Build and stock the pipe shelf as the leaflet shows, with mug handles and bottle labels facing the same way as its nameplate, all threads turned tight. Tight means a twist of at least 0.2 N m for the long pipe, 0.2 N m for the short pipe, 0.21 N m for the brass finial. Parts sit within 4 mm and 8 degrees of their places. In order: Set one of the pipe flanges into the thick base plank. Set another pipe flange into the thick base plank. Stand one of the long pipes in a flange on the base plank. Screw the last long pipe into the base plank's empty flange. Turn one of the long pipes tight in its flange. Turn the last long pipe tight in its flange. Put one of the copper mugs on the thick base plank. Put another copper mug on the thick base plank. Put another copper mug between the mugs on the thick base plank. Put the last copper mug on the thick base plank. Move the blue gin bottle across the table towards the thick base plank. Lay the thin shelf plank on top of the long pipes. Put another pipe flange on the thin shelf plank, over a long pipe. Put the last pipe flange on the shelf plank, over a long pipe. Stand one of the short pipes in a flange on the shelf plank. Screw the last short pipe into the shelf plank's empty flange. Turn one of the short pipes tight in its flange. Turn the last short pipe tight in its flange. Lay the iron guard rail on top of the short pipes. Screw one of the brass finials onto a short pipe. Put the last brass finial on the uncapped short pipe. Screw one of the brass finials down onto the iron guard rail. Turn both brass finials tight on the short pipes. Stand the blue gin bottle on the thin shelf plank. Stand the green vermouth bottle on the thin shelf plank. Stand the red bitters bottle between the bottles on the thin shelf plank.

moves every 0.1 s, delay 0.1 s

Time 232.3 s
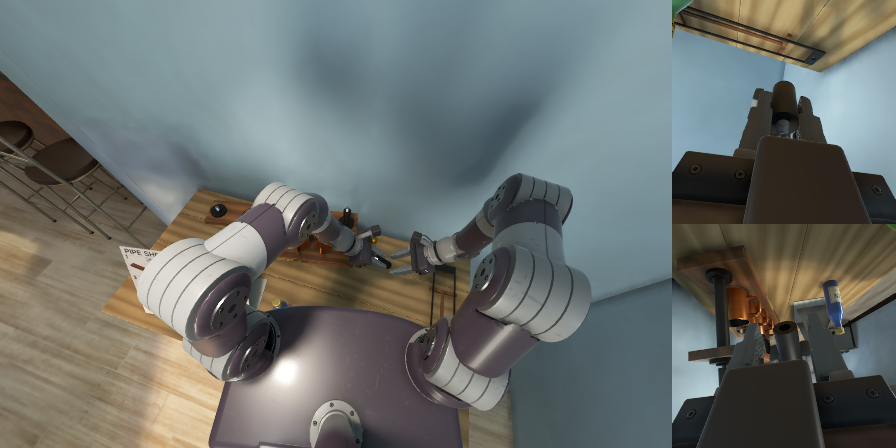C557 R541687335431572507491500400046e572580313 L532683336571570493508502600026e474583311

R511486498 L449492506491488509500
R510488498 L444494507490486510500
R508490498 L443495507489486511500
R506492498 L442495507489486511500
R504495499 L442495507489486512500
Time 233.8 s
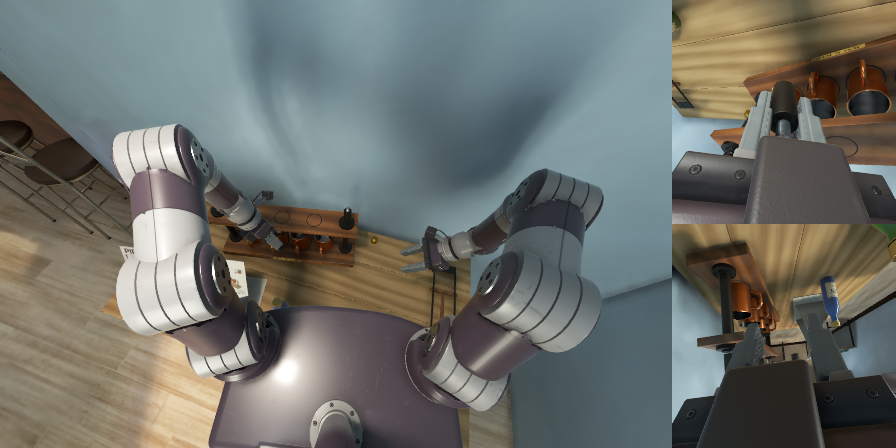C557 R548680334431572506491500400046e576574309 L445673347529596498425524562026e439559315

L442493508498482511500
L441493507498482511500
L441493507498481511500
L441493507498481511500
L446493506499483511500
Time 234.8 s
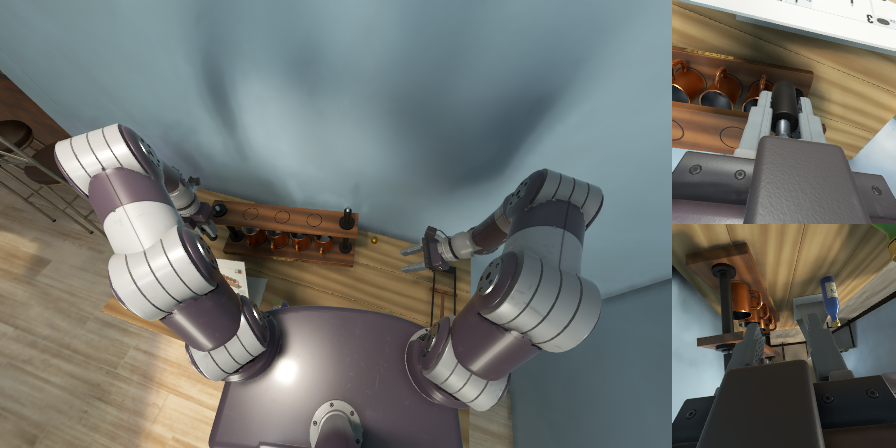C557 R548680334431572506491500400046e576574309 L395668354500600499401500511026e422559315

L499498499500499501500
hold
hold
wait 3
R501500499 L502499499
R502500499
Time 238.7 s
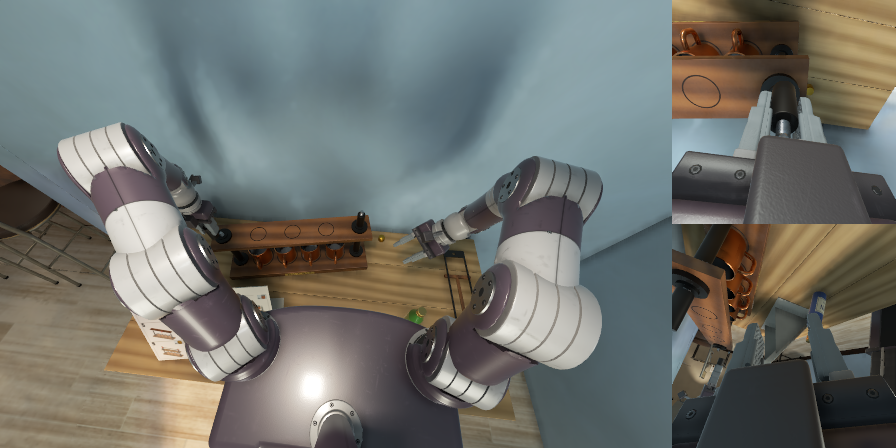C557 R544670338440580498552537423046e566565307 L397667355500600499401500511026e423559315

R494482508522468494500
R494483508522468494500
R493484509522468494500
R492485510521468494500
R491488511519467494500
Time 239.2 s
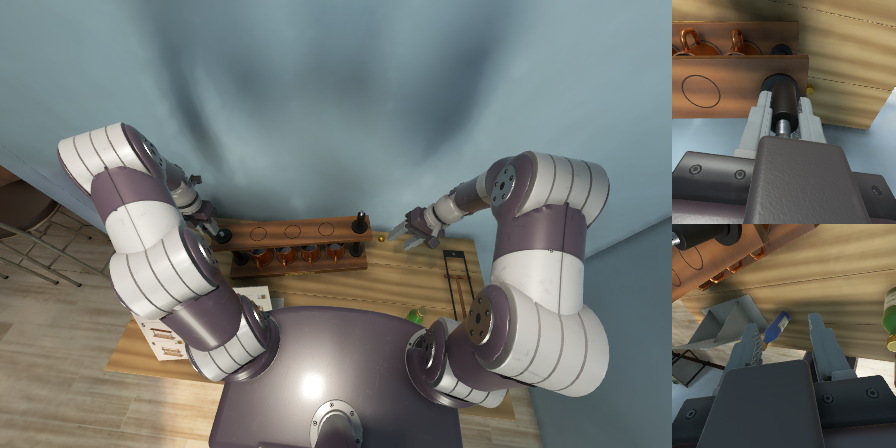C557 R541662343452588500586548484049e557558301 L397667355500600499401500511026e423559315

R491491511517467493505
R490493512515465493500
R489495512514464494500
R488498513513464494500
R488499514513465493500
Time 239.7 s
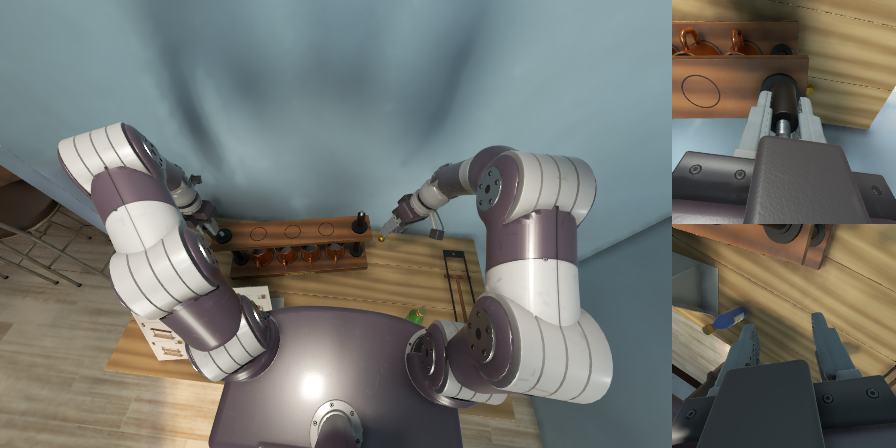C557 R535657350462592500579532552054e551556300 L397668355500600499401500511026e423559315

R487499514513464493500
R487499514513464493500
R487499515512464494500
R487500515510463494500
R488500514508463494500
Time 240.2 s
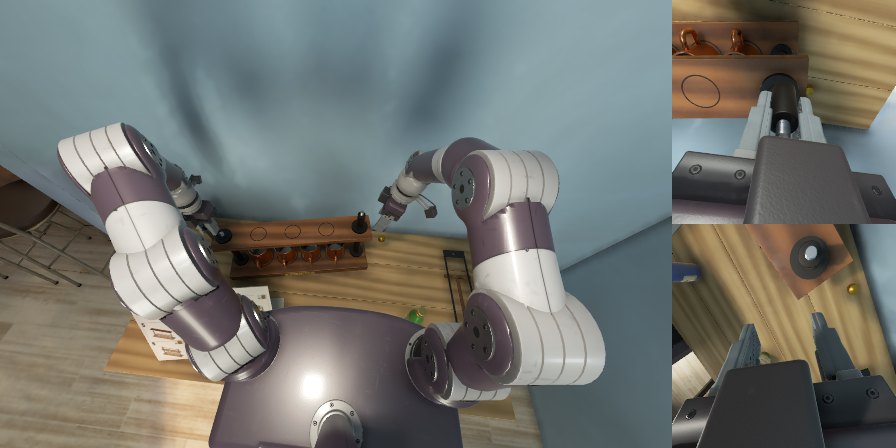C557 R528657358474597500531508595054e545558304 L397668355500600499401500511026e423559315

R488500514507463494500
R487499514507462494500
R487500514506462494500
R488501514506462494500e487504513 Le500501500
R489502513506462494500e487502513 Le500502500
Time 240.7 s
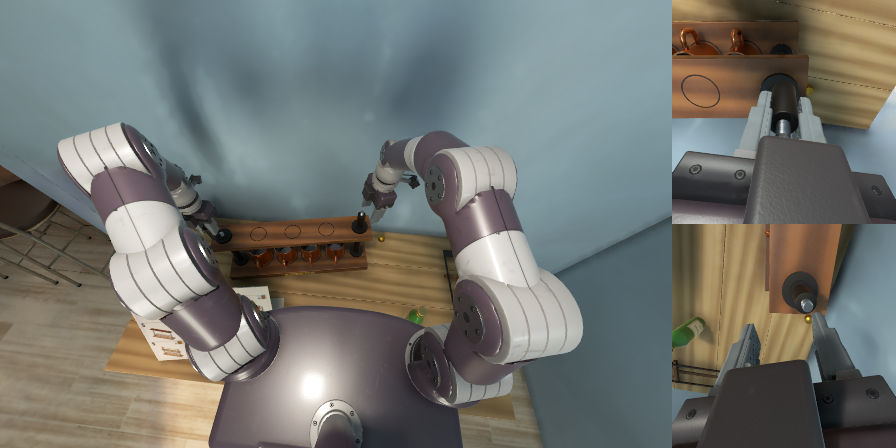C557 R521657366486599498462496593054e539562310 L397668355500600499401500511026e423559315

R492506510505462494500e489505510
R496511505504464495500e491510508 L501499498
R500514502503467495500e493511506
R502514500502472496500e494509505
R502510499501480497500e496507504
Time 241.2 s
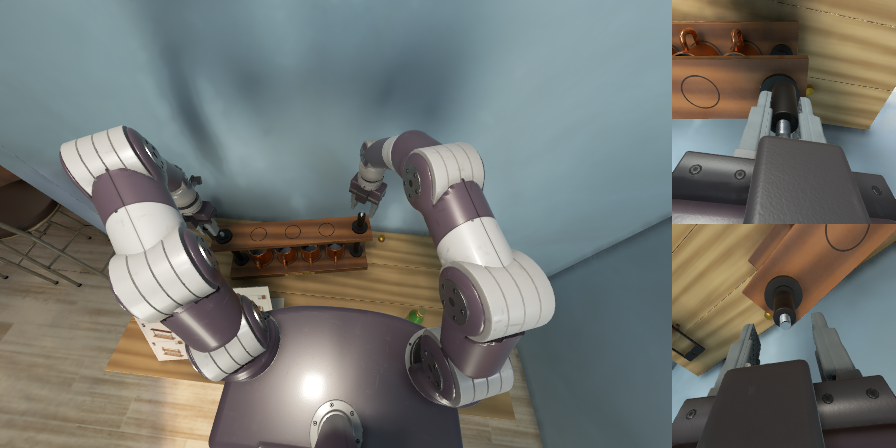C557 R517662371497600500412497548054e533566315 L397668354500600499401500511026e423560314

R501506498500488498500e497504502
R501502498500494499500e498502501
R501500499
hold
hold
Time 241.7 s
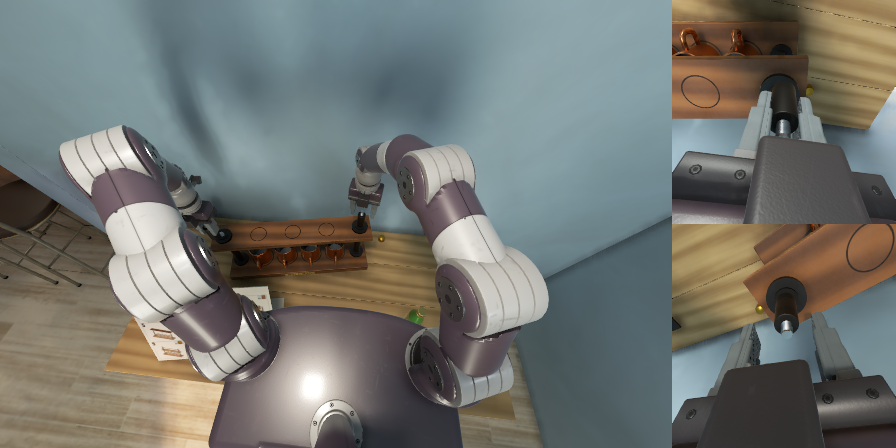C557 R517666371500600500404500528054e532568316 L397668354500600499401500511026e423560314

R501499499501501500496
R500501499 L501499500
R500503499 L501500502
R500505499 L502500503
R500505500500500501500 L502500502
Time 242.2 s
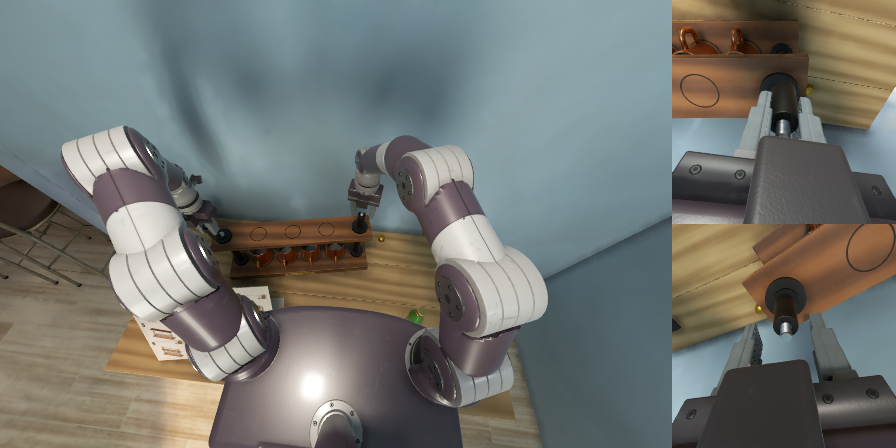C557 R517667371500600501404500529050e532568317 L397668355500600499401500511026e423560315

R500505499500500501496 L502500502
R500505499 L502501503
R501505498 L502501504
R501504499 L502501504
R501504499500500500496 L502501503
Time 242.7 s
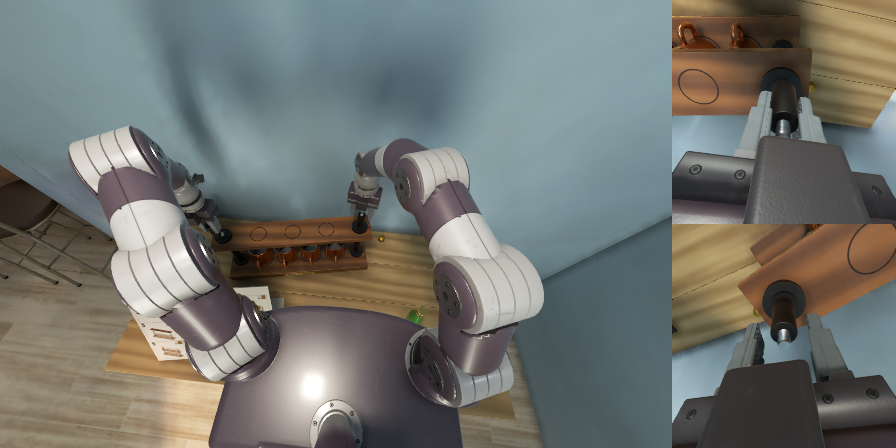C557 R517670371500600500404500529046e531570318 L397669358500600499401500511026e423562316

R501504499 L502502503
R501504498 L502502504
R501504498 L502501504
R501504498500500500496 L502501504
R501504498 L502502502
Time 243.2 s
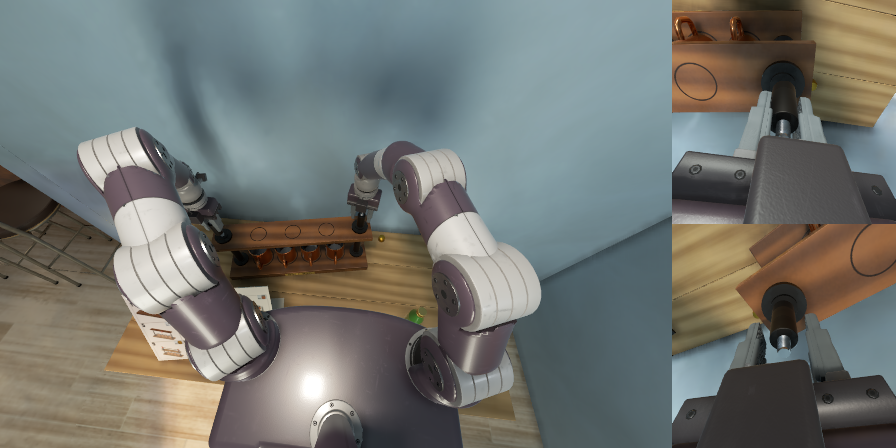C557 R516672371500600500404500529038e531571318 L398671360500600499401500511026e423563318

R501505499 L501503501
R501505499 L501504500
R501504499 L501504500
L501504500
L501504499
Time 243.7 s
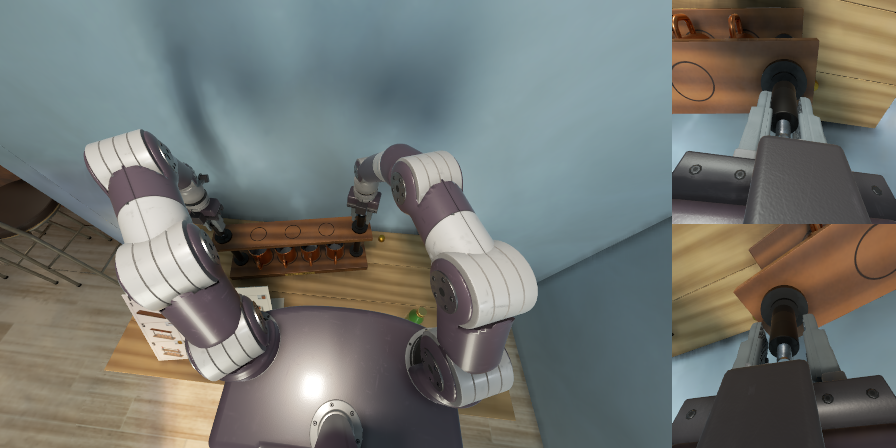C557 R516675371500600500404500529038e531573319 L398673361500600499401500511026e423565320

L501504499
L501502499
hold
hold
R501500499500500500475
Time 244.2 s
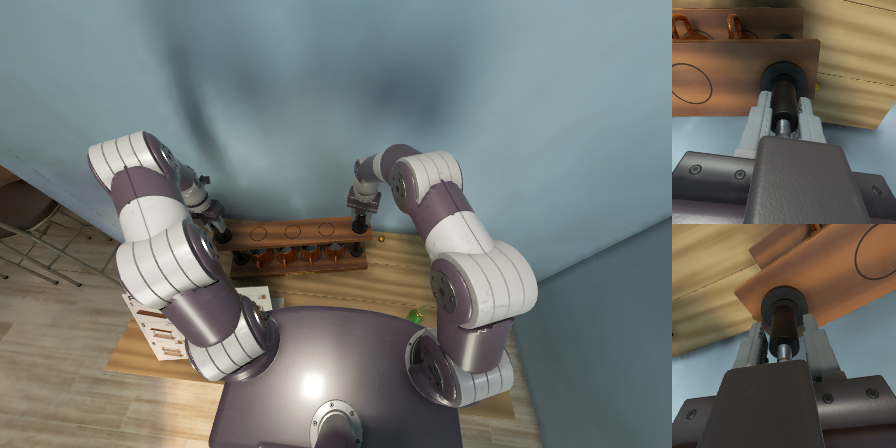C557 R516675371500600500404500529038e531573320 L398675361500600499401500511026e422567321

hold
hold
hold
R501499499500503500500 L501499499500503500500
R501499499500521500500 L502499499500521500500
R501499499501541500500 L502499499500541500500
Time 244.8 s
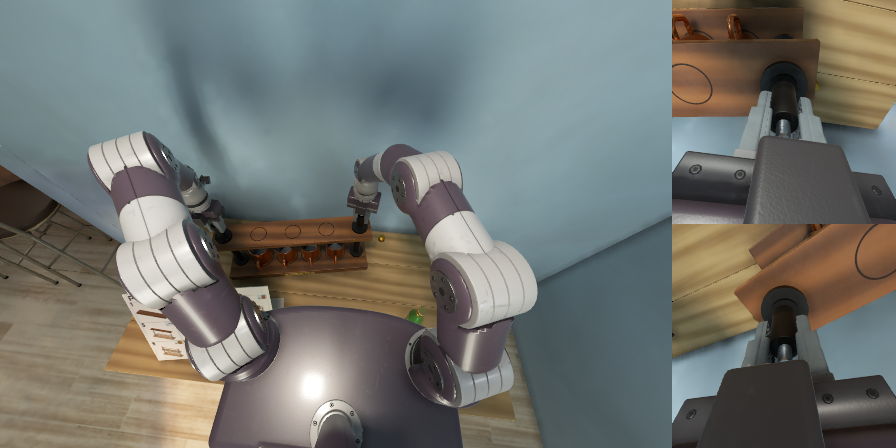C557 R516675371500600500405500530026e531573320 L398675361500600499401500513026e422567321

R501499499501552500500 L501499499500551500500
R501499499500554500500 L501499499500553500500
R501499499500554500500 L501499499500553499500
R501499499501554500500 L501499499500553499500
R501499499501553500500 L501499499500553500500
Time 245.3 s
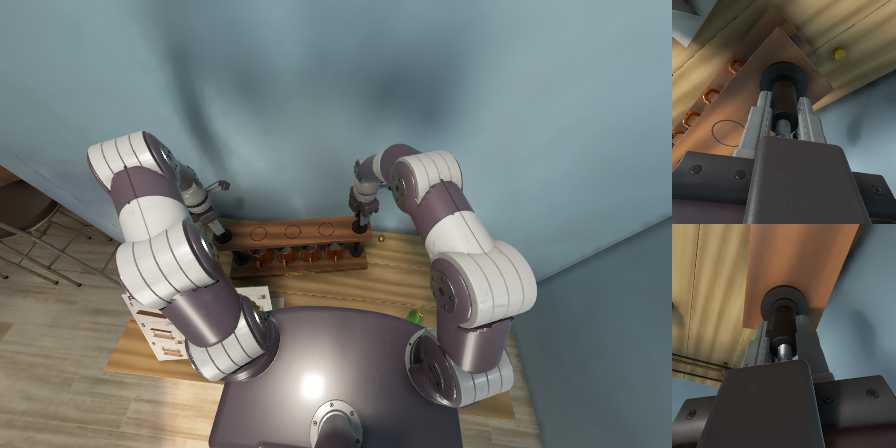C557 R517675371500600500462500592026e531573320 L398675361500600500445500583026e422567321

R501499499500553500500 L501499499500552500500
R501499499500554500500 L501499499500553499500
R501499499501553500500 L501499499499552499500
R501499499500553500500 L501499499499552500500
R501499499500554500500 L501499500500553500500
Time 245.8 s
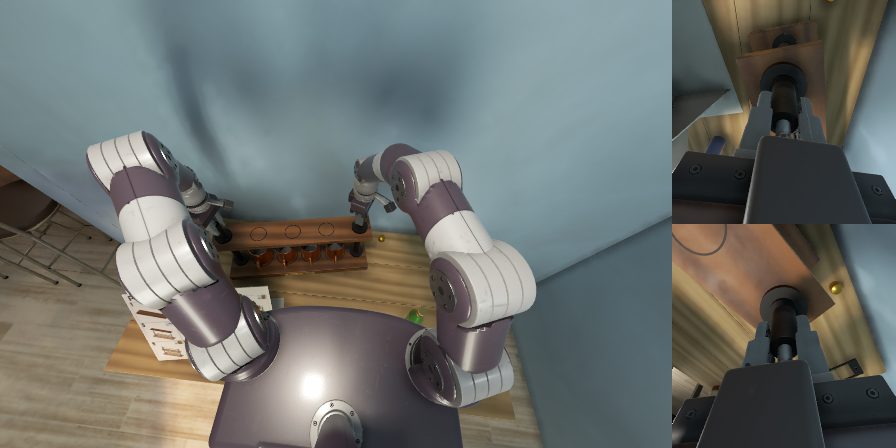C557 R516675371500600500555500583026e531573320 L398675361500600500536500593026e422566321

R501499499500554500500 L501499500499553500500
R501499499500553500500 L501499500499552500500
R501499499500554500500 L501499500499553500500
R501499499500554500500 L501499500500553500500
R501499499500553500500 L501499500500553500500
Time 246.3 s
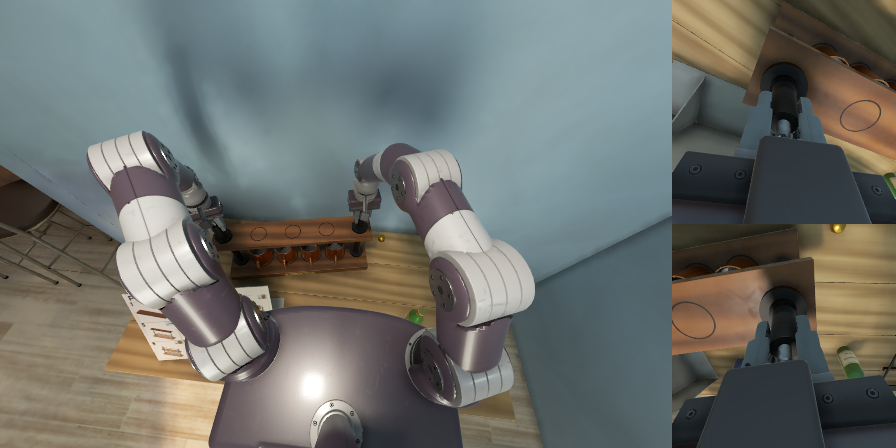C557 R517675371500600500600500501026e531573320 L398675361500600499597500524026e422567321

R501499499500553500500 L501499500499553500500
R501499499500553500500 L502499500499553500500
R501499499500554500500 L502499500500553500500
R501499499500554500500 L502499500500553500500
R501499499500553500500e500503498 L502499500500552500500e500500501
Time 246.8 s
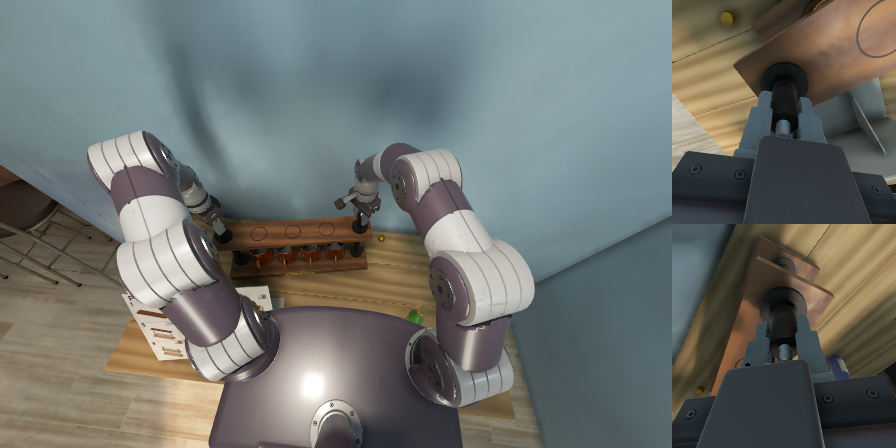C557 R517675371500600500557500418026e531573321 L398675361500600499574500433026e422567321

R501499499500553500500 L502499500500552500500
R501499499500553500500 L502499500500552500500
R501499499500554500500 L502499499499553500500
R501499499500553500500 L502499499499552500500
R501499499500553500500 L502499499499552500500
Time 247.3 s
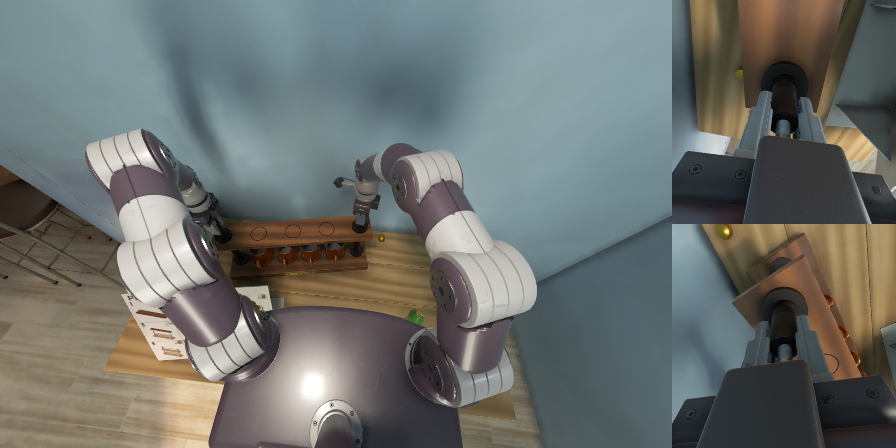C557 R517675371500600500463500407026e531573320 L398675361500600500488500401026e422566321

R501499499500550500500 L502499499499549500500
R501499499500532500500 L502499499499532500500
R501499499500512500500
L502499499499502500500
hold
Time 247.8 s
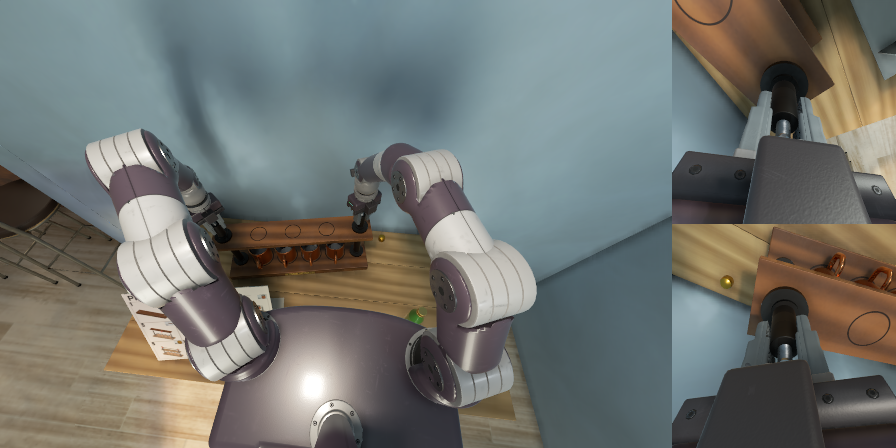C557 R517675371500600500413500450026e531573320 L398675361500600500430500429026e422566321

hold
L501498499500500500500
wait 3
R501499499500500500510 L501499499500500500510
hold
hold
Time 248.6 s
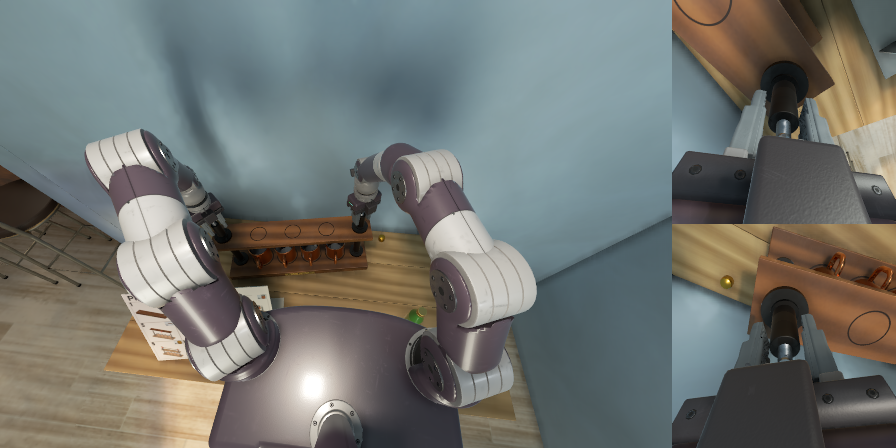C557 R516675371500600500413500450036e531573320 L398675361500600500429500430036e422566321

hold
R501499498500499500500 L501499499500498500500
R501499498500482500500 L501499498500481500500
R501499499500460500500 L502499499500459500500
R501500499500447500500 L502499499500447500500
R501500499500443500500 L501499499500444500500
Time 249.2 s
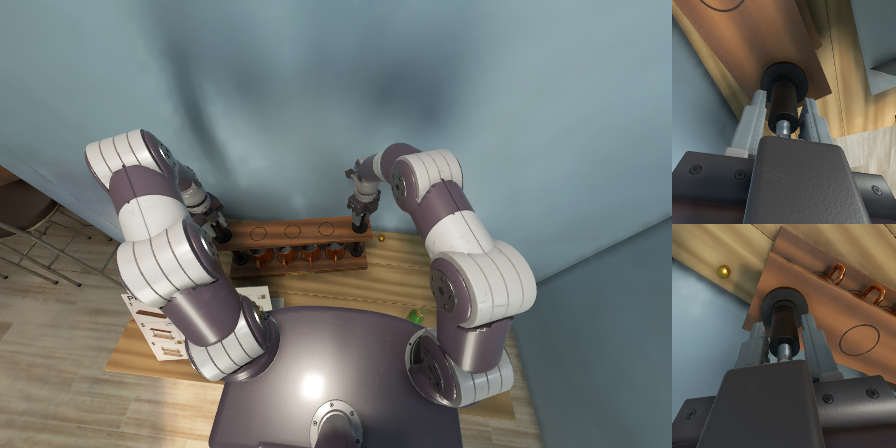C557 R516675371500600500430500428036e531573320 L398675361500600500452500412036e422566321

R501499499500444501500 L501499499500444500500
R501499499500443501500 L501499499500443500500
R501499498500444500500 L501498499500443500500
R501499498500444500500 L501498498500444500500
R501499499500444500500 L501499498501444500500
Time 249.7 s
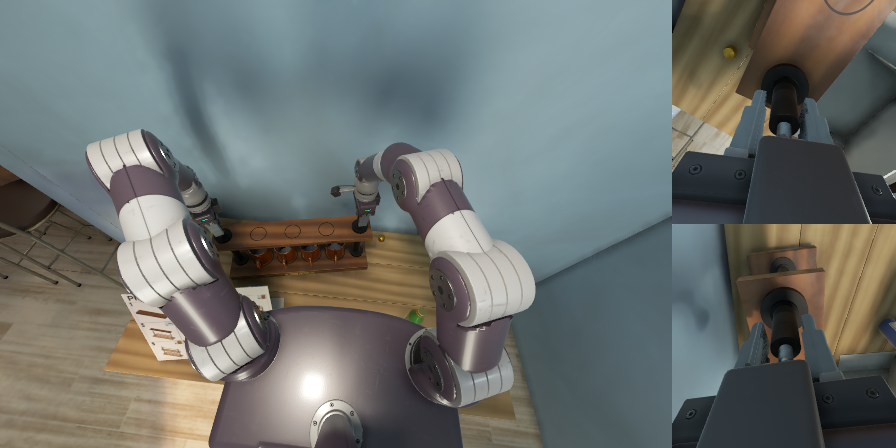C557 R516675371500600500525500403036e531573320 L398675361500600500550499414036e422566321

R501499499500444500500 L501499499501444500500
R501499499500444500500 L501499499500444500500
R501499499500444500500 L501499499500444500500
R501499499500444500500 L501499499500443500500
R501499498500444500500 L501498499501444500500
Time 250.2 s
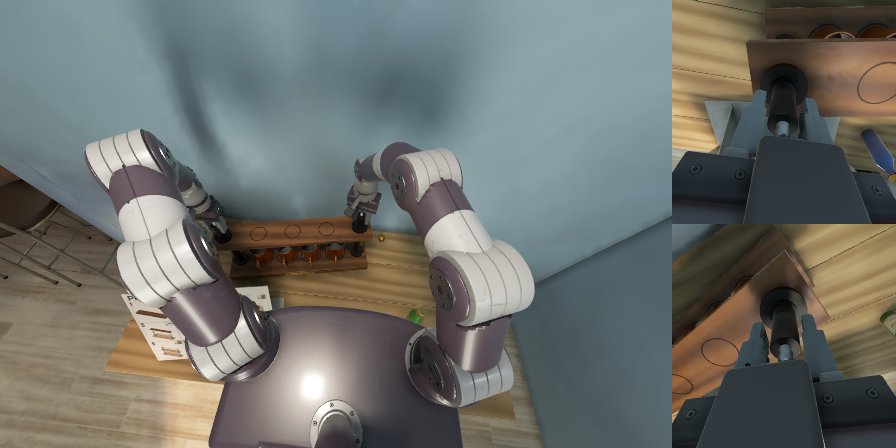C557 R516675371500600500596500472036e531573320 L398675361500600500600500499036e422566321

R501499498500444500500 L501498499501444500500
R501499499500443500500 L501499499500443500500
R501499499500444500500 L501499499500444499500
R501500499500444500500 L501499499501444500500
R501500499500443500500 L501499499501443500500
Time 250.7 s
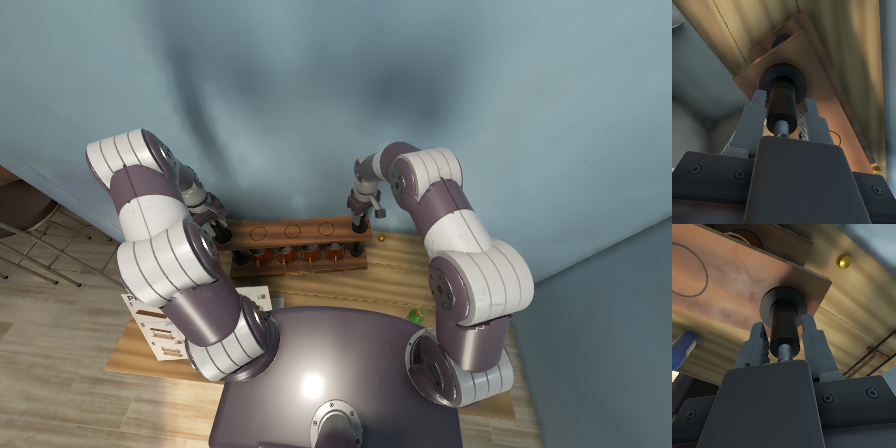C557 R516675371500600500574500567036e530572320 L398675361500600500553500585036e422566321

R501499499500444500500 L501499498500444500500
R501499498500445500500 L501498498500444500500
R501499498501444500500 L501498499501444500500
R501499499501444500500 L501499499501444500500
R501499499500443500500e501504498 L501499499500443500500e500500501
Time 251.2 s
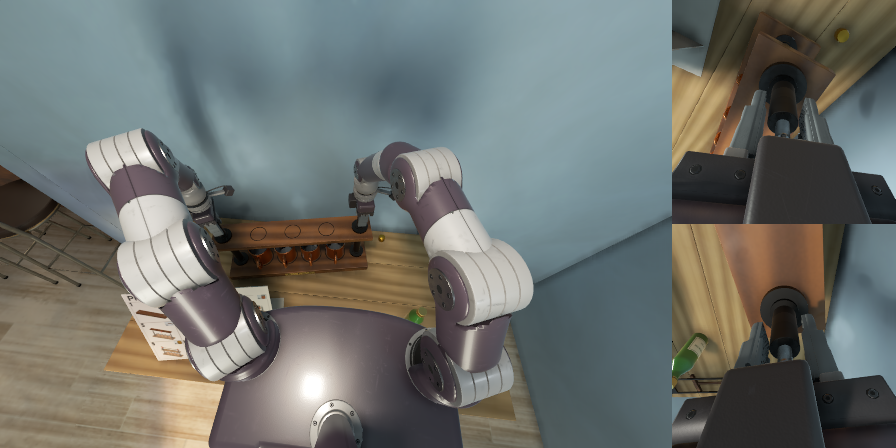C557 R516675371500600500481500598036e530572320 L398675361500600500455500589036e422566321

R501499499500443500500 L501499499500443500500
R501499499500443500500 L501499499500443500500
R501499499500444500500 L501498498501444500500
R501500499500446500500 L501499498500446501500
R501499499500463500500 L501499499500462501500
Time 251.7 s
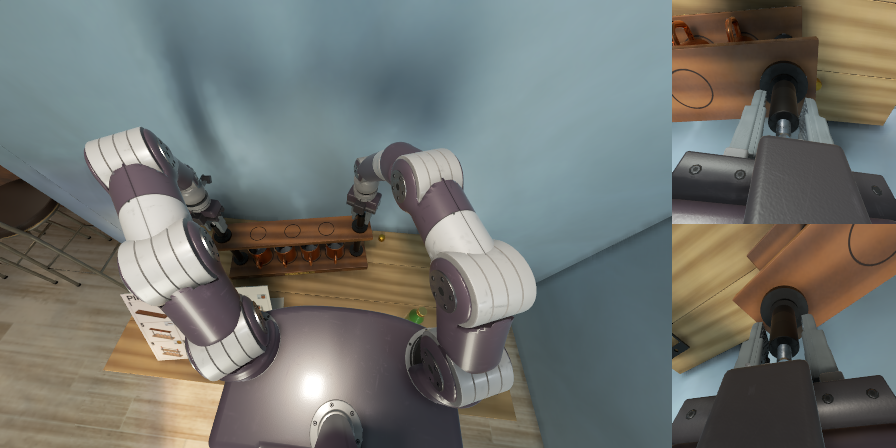C557 R516674371500600500406500534036e531572320 L398675361500600500400500507036e422565321

R501499498500484500500 L501499499500484500500
hold
R501499499500500501477 L501499499500500500477
hold
hold
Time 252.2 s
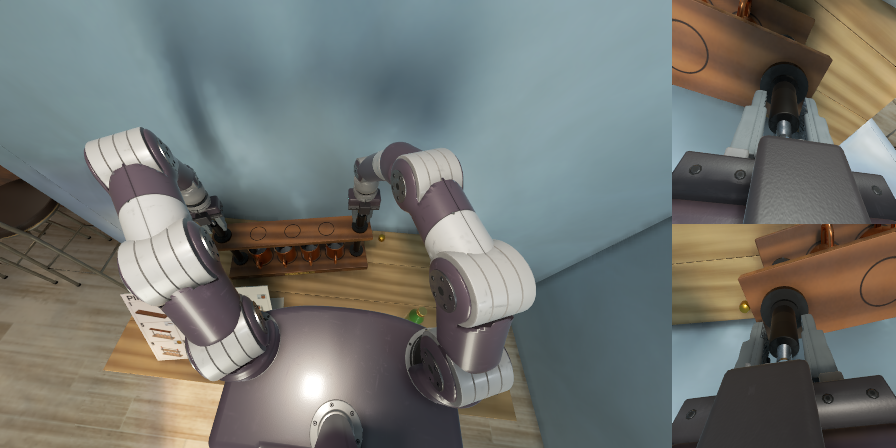C557 R517674371500600500400500501026e531572320 L398675361500600499404500473026e422565321

hold
R501499499501502500500 L501498499500502500500
R501499499501519500500 L501499499500519500500
R501499499500540500500 L501499499500540500500
R501499499500553500500 L501499499500553500500
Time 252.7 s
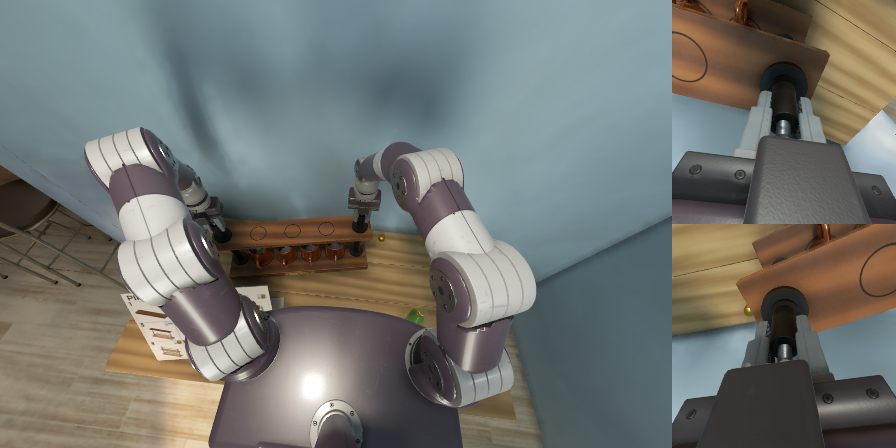C557 R517674371500600500402500519026e531572320 L398675361500600499400500491026e422565322

R501499499500556500500 L501499499500557500500
R501499499500556500500 L501499499500556500500
R501499499500556500500 L501499499500556500500
R501499499500556500500 L501499499500556500500
R501499499500556500500 L501499499500556500500
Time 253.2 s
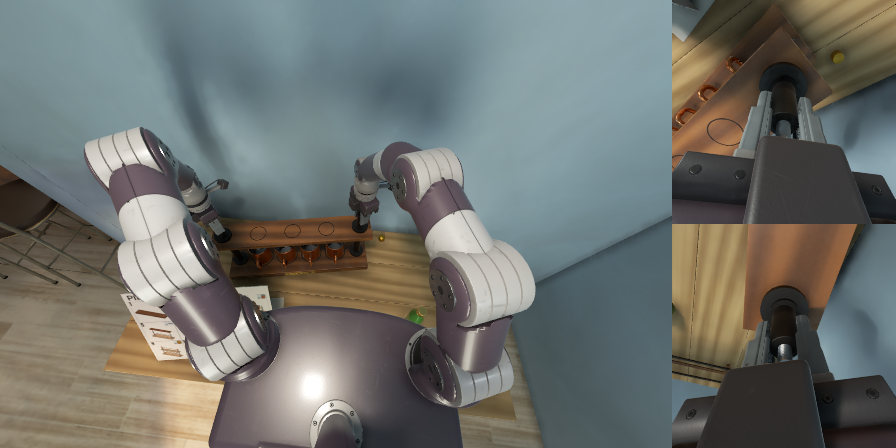C557 R517674371500600500465500594026e531572320 L398675361500600500441500580026e422565321

R501499499500556500500 L501499499500556500500
R501499499500556500500 L501499499500556501500
R501499499500557500500 L501499500500556501500
R501499499500557500500 L501499500500557500500
R501499499500557500500 L501499500500557500500
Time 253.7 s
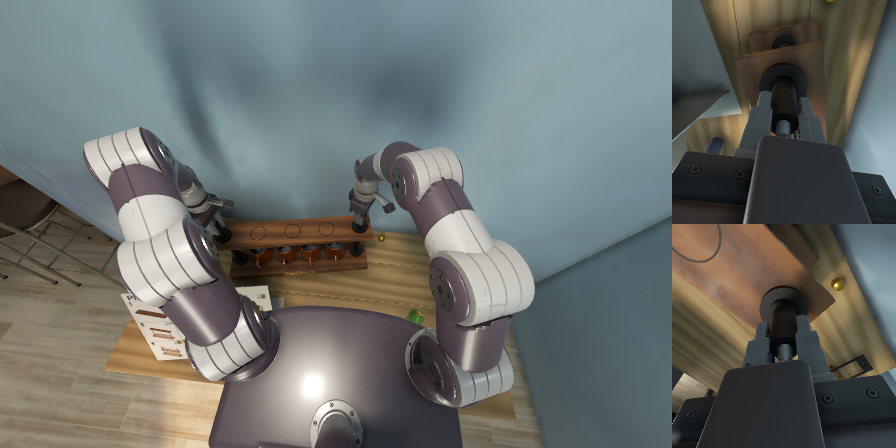C557 R517674371500600500562500578026e531572320 L398675361500600500538500593026e422565321

R501499499500556500500 L501499500500556501500
R501499499500556500500 L501499500500556501500
R501499499500556500500 L501499500500557501500
R501499499500557500500 L501499500500557501500
R501499499500556500500 L501498500500556501500
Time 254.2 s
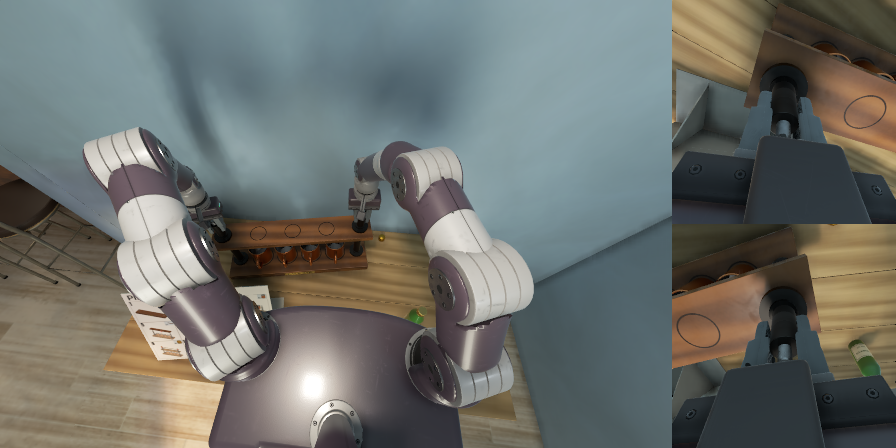C557 R517675371500600500599500488026e531572320 L398675361500600500599499516026e422565321

R501499499500557500500 L501498500500557501500
R501499499500556500500 L501498500500556501500
R501499499500557500500 L501498500500557501500
R501499499500556500500 L502498500500557501500
R501499499500556500500 L502498500500556501500
